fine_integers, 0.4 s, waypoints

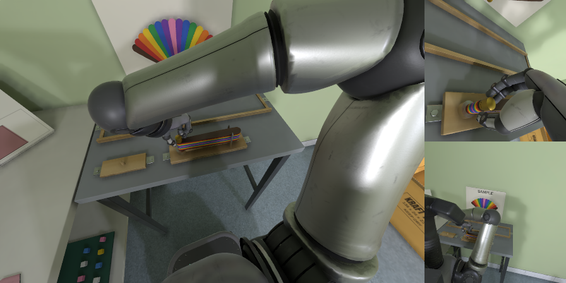R 390 -28 77, -1 0 -100, 67 -74 -1, 23, tips 13 22 104, 20 57 105, 5 58 106, -8 33 56. Base. Camera 121 -26 390, 58 -21 -79, -34 -94 0
38967,-2794,7658,-29322,-11219,140,2339,1268,2168,10408,1977,5708,10518,501,5827,10562,-798,3348,5556,0,0,0

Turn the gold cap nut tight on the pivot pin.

39017,-2974,7742,-20481,-23763,38,2358,1285,2203,10412,1976,5714,10516,504,5833,10559,-796,3348,5566,-3,5,0
